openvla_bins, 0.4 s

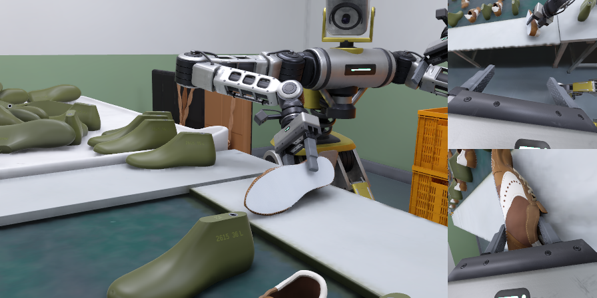R 168 52 1004, 4 85 -52, -49 47 73, 61. L 539 -197 1192, -55 73 -41, -44 16 88, 110. Camera 324, 1 -97 -22

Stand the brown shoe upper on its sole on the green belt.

128 128 128 129 128 128 106 128 128 128 128 128 128 255
